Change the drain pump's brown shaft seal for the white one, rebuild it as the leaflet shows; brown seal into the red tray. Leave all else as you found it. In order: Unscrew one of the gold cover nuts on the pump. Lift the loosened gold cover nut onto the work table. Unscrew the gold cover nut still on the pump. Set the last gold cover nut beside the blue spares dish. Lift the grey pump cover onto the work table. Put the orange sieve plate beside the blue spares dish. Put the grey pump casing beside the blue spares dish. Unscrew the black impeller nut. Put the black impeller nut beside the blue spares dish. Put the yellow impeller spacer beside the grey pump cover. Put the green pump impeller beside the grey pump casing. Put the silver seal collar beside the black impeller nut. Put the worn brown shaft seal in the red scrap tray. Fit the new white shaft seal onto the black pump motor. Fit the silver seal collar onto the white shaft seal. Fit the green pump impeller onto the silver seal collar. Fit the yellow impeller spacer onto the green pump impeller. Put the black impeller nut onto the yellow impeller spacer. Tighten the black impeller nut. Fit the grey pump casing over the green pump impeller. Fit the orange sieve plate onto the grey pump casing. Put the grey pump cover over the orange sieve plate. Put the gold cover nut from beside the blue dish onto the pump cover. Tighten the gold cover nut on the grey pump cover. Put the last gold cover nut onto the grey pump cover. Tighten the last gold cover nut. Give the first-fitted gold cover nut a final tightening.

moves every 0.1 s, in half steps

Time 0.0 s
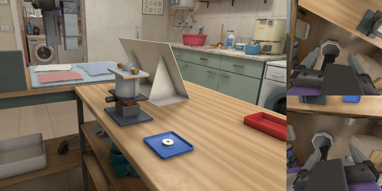C518 R453514379500600500568500427094e445495304 L423521464500600500568500427094e341453463

hold
B501500497
B502500491
L500500500 B504500481
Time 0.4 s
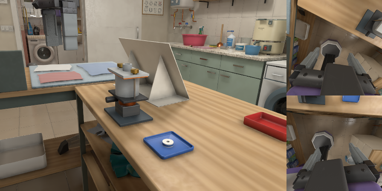C518 R453514378500600500567500426094e444495303 L425521464500600500567500426094e342453463

B506500470
R501500497 B508500460
L503500498 B510500452
B511499444
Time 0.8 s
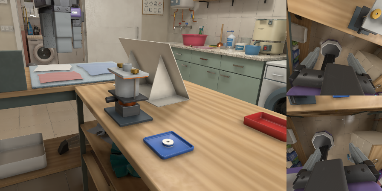C518 R455514366500600500558500418094e438495294 L437521454500600500558500418094e352453464

L501500497 B513499436
R499500498 B514499430
B516499425
B517499420
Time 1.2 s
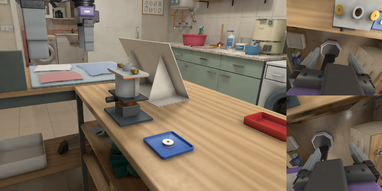C518 R454514346500600500540500408094e423495279 L454521436500600500540500408094e372453462

L502500499 B518499416
B518499414
R499500498 B518498413
B517498413
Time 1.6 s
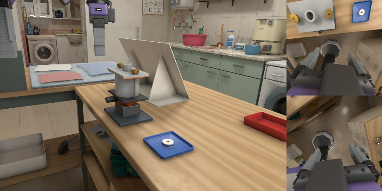C518 R448514322500600500516500401094e402495265 L470521409500600500516500401094e397453454

B517498415
B517498419
B517499422
B515499427
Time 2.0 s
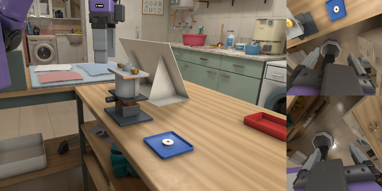C518 R437514301500600500494500400094e379496256 L479521381500600500494500400094e418453442

B514499432
B513499438
B511499447
R501500502 L499500503 B509499456
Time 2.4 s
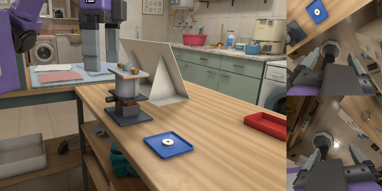C518 R426515288500600500477500403094e360495253 L480521360500600500477500403094e432453429

B507499465
R502498503 B505499474
B503499484
L500498504
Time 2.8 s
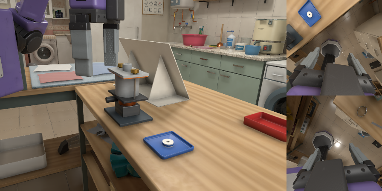C518 R421514284500600500470500404094e352495253 L480521352500600500470500404094e437453423

R501500502 B502499504
B503500514
B505500525
R504500502 B507500535
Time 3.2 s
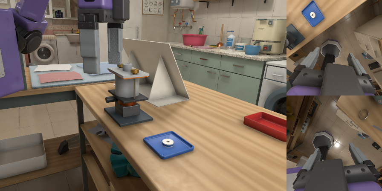C518 R427514286500600500475500403094e357495253 L483521357500600500475500403094e437453425

R504500502 B509500545
L502500503 B511500554
B512500562
B514500568
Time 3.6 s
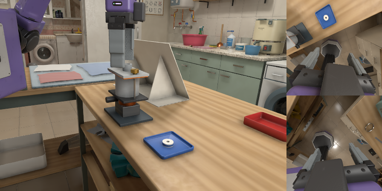C518 R446514296500600500490500401094e380495252 L491521375500600500490500401094e435453434

B515501575
R501500502 L501500502 B517501580
R502500503 B517501585
B518501587
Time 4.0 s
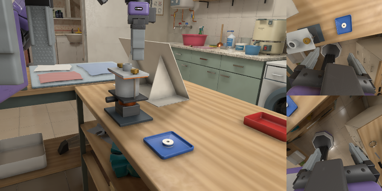C518 R471515315500600500512500401094e415495258 L497521402500600500512500401094e430453447

L499500503 B518501590
B519501590
B518501590
B518501588
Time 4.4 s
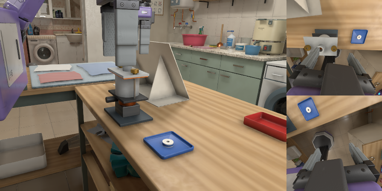C518 R492515343500600500536500407094e452495273 L497521433500600500536500407094e420453460

B517501585
B516501580
B515501574
B514501567
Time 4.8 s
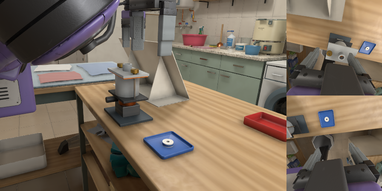C518 R505514370500600500555500416094e482495294 L490521459500600500555500416094e409453470

R499498498 L499500498 B513501559
B511501550
L501500497 B509500541
R498500497 B506500531
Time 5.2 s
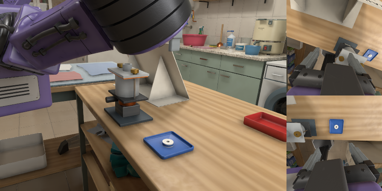C518 R510514389500600500566500424094e498495311 L483522475500600500565500424094e401453475

B504500520
B502500510
R500500496 L500498496
hold
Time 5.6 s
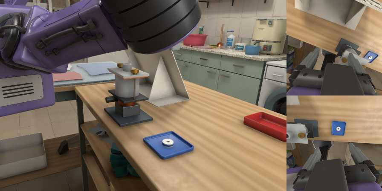C518 R511514392500600500568500426094e502495316 L482521477500600500568500426094e399453476

hold
L500500500
hold
hold
R493476516 L492476507
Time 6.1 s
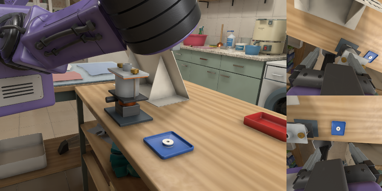C518 R511514392500600500568500426094e502495316 L482521477500600500568500426094e399453475

R483454535500502500500 L481454520
R466438574500504500500 L455436551
R448440610500508500500 L428438580
R434454639500510500500e507392609 L407460604
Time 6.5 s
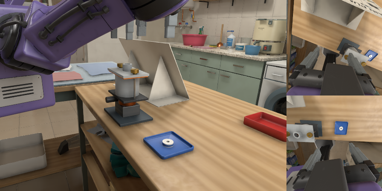C518 R507506400500600500566500425094e503483323 L476513483500600500567500426094e393450477

R429470653500510500500e505404626 L399486613e407492555
R427490659502510499500e504422636 L407524604
R430508655502508499500e499436639 L424550585
R434530643503508501500e498458630 L450560554
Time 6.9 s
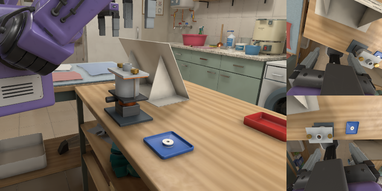C518 R495503426501600499562499421094e503468345 L461514500501600500568499426094e379450486

R443548622503508501500e500478613 L475554526
R461556585 L492536509
R480554546
R493538516
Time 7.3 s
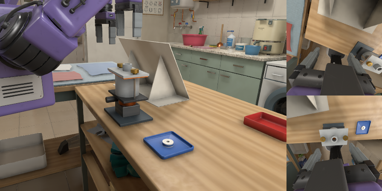C518 R488511442500600499559499419094e503465361 L458521504500600500568500426094e377451489

L499500498
hold
R500502500
hold
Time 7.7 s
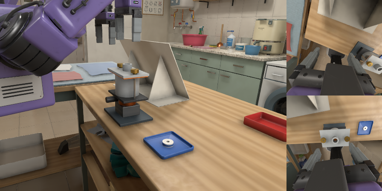C518 R487513442500600500559500419094e504466361 L458521503500600500568500426094e377451489

hold
R509510483500528500460
R515520466500560500460e498500460
R525532447500590500468e495500438
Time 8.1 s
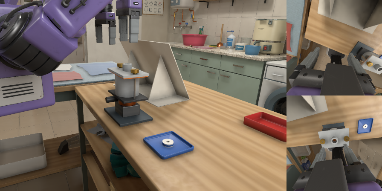C518 R488515441500600500548500412054e503466358 L458521504500600500568500426094e377451489

R529538438500606500500e493502431 L501500497
R527544439500614500500e489500433
R525546447500610500500e488500442
R517544461500582500500
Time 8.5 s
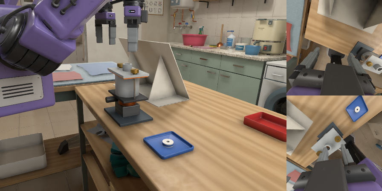C518 R493522431500600500489500401044e502466347 L458521503500600500568500426094e377451489

R509538476500548500500 L498500501
R503526489500520500500
hold
L500500500
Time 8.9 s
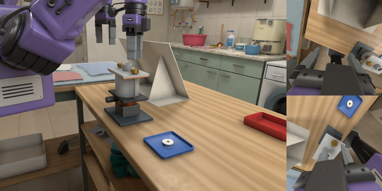C518 R494527428500600500468500405044e502467344 L458521503500600500568500426094e377451489

hold
hold
R502520499
R503538498
R502552499
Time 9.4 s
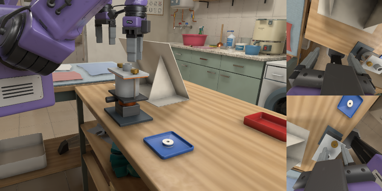C518 R494529428500600500468500405044e502467344 L458521503500600500568500426094e377451489

R500552500e516520504
R498544501
R500534500
R499520498
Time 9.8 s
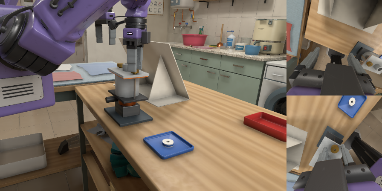C518 R494537428500600500468500405044e505470345 L458521503500600500568500426094e377451489

hold
hold
hold
hold
R500500500500498500460
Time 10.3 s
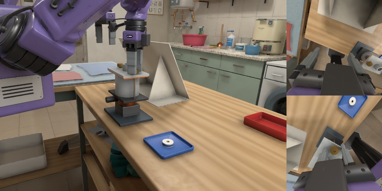C518 R494538428500600500468500405044e505471345 L458521503500600500568500426094e377451489

R500500500500490500460
R500500500500450500468
R501500502500406500500e522530502
R501500502500370500500
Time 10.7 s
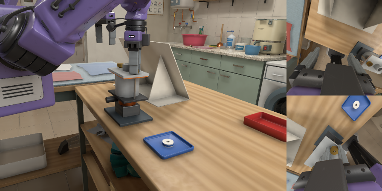C518 R494538428500600500489500401026e506472345 L458521503500600500568500426094e377451489

R501500502500356500500e529548502
R500500500500352500500
R500500500500352500500e523546501
R500500500500352500500
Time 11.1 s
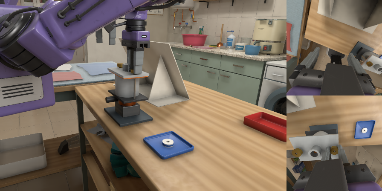C518 R494538428500600500566500425026e510480345 L458521503500600500568500426094e377451489

R500500500500352500500e519540505
R500500500500352500500
R500500500500352500500e516540504
R502500499500352500500
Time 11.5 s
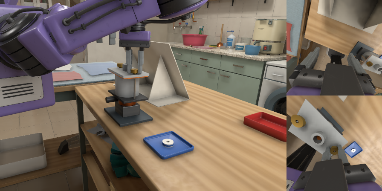C518 R494538428500600500600500499026e513486346 L458521503500600500568500426094e377451489

R502500499500352500500
R502500499500352500500e513536506
R502500499500352500500
R502500499500352500500e512538509
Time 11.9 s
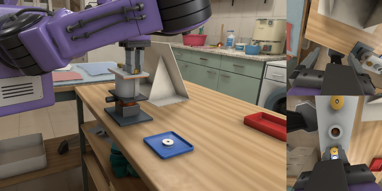C518 R494538428500600500568500574026e515492347 L458521503500600500568500426094e377451489

R502500499500352500500
R503500501500352500500e510538510
R503500501500352500500
R503500501500352500500
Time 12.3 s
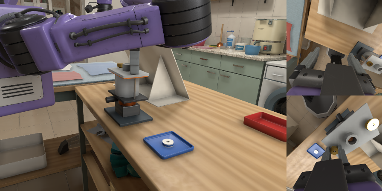C518 R494538428500600500490500600026e517497348 L458521503500600500568500426094e377451489

R503500501500352500500e508536509
R501500502500352500500 L501500502
R501500502500352500500e508544514
R501500502500352500500
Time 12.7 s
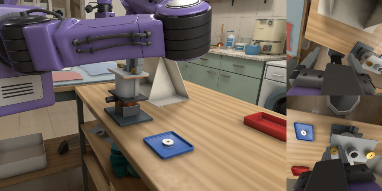C518 R494538427500600500419500559026e518503350 L458521503500600500568500426094e377451489

R501500502500352500500
R501500502500350500500e504542516
R501500502500358500500
R501500502500398500500
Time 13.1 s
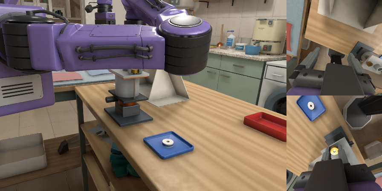C518 R494538427500600500402500480026e519510352 L458521503500600500568500426094e377451489

R501500502500444500510
R501500502500482500500
R499500503500506500500
R498500501500552500500
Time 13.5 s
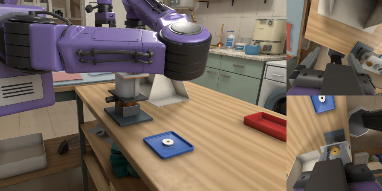C518 R495538428500600500409500458036e519512353 L458521503500600500568500426094e377451489

R498498501500600500500e499472489
R499498498500636500500
R499498498500652500500e497464486
R501500497502656499500
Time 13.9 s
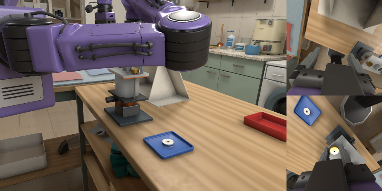C518 R494538428500600500402500520036e519506351 L458521503500600500568500426094e377451489

R500500500502656499500
R500500500502656499500
R500498500500656500500e492462491
R500498500500656500500
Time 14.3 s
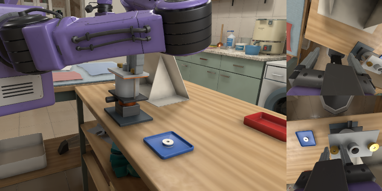C518 R494538428500600500454500589036e517499349 L458521503500600500568500426094e377451489

R500500500500656500500
R500500500500656500500e491464492
R500500500500656500500
R500498500500656500500e491468492
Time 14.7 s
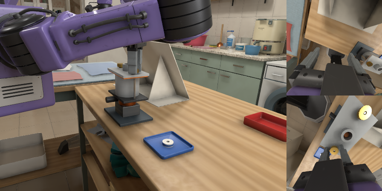C518 R494538428500600500540500592036e516494347 L458521503500600500568500426094e377451489

R500498500500656500500
R500500500500656500500
R500500500500658500500e487464494
R500500500500658500500
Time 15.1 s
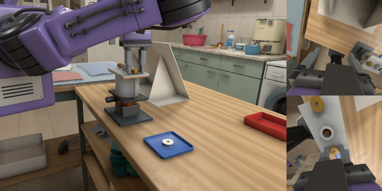C518 R494538428500600500596500527036e514487346 L458521503500600500568500426094e377451489

R500500500500656500500e486466496
R500500500500656500500
R500498500500656500500e482462497
R500498500500656500500
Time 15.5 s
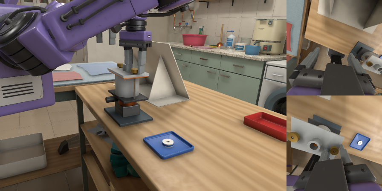C518 R495538428500600500582500442036e511481345 L458521503500600500568500426094e377451489

R498498501500656500500e477458497
R500500500500656500500
R500500500500656500500e472454500
R500500500500656500500
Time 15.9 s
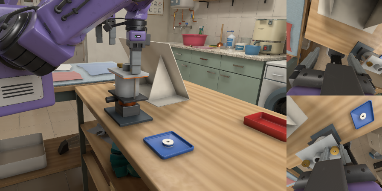C518 R494538428500600500507500400036e507474345 L458521503500600500568500426094e377451489

R500498500500648500500e469454502
R500498500500608500500
R500498500500560500500
R500500500
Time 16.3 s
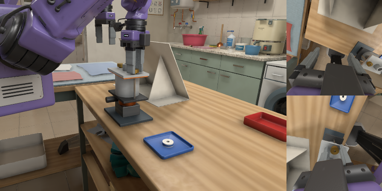C518 R494538428500600500443500418036e503467346 L458521503500600500568500426094e377451489

hold
hold
hold
R500500500500498500464
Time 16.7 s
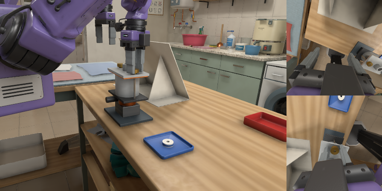C518 R494538428500600500441500419030e503467346 L458521503500600500568500426094e377451489

R500500500500488500500
R501500502500448500500e515520498 L500500500
R501500502500400500500
R501500502502364499500e532548496
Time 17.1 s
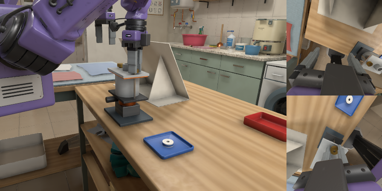C518 R494538428500600500470500405024e504469346 L458521503500600500568500426094e377451489

R501500502502350499500
R501500502500346500500e531552498
R501500502500344500500
R501500502500344500500e526550501
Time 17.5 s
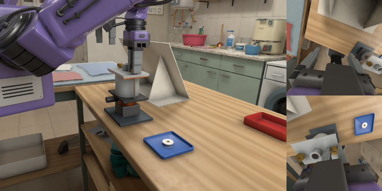C518 R494538428500600500553500415024e509477345 L458521503500600500568500426094e377451489

R501500502500344500500
R501500502500344500500
R501500502500344500500e520542502
R501498502500344500500
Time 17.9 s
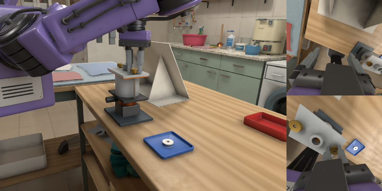C518 R494538428500600500599500487024e512484346 L458521503500600500568500426094e377451489

R501498502500344500500
R501498502500344500500e516540507
R501498502500344500500
R501498502500344500500
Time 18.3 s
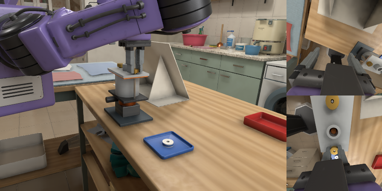C518 R494538428500600500573500568024e515490347 L458521503500600500568500426094e377451489

R501498502500344500500e511536507
R501498502500344500500
R501498502500344500500e510540510
R501498502500346500500
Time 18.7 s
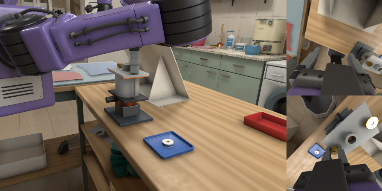C518 R494538428500600500493500600024e517496348 L458521503500600500568500426094e377451489

R501498502500346500500e510544510
R501498502500344500500
R501498502500344500500
R501498502500344500500e505540518
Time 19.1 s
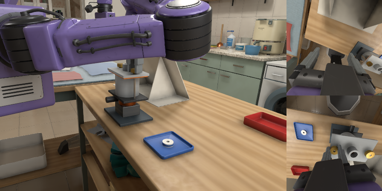C518 R494538428500600500419500559024e518502349 L458521503500600500568500426094e377451489

R501498502500344500500
R501498502500344500500
R501498502500352500500e504542516
R501498502500394500500
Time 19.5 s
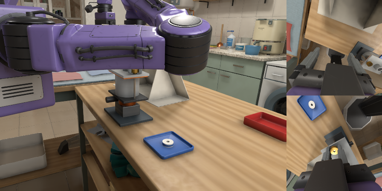C518 R494538428500600500403500477024e519509352 L458521503500600500568500426094e377451489

R501498502500440500512
R501498502500480500500
R500500500500506500500
R500500500500552500500
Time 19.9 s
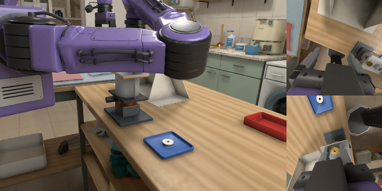C518 R495538428500600500406500465036e519511353 L458521503500600500568500426094e377451489

R499500498500600500500e499476489
R500498500500636500500
R500500500500652500500
R500500500500656500500
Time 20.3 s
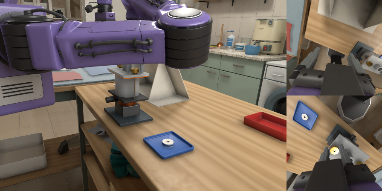C518 R495538428500600500407500536036e519506351 L458521503500600500568500426094e377450489

R500500500502656499500e493458483 L500500500
R500498500502656499500
R500498500500656500500e492466491
R500498500500656500500
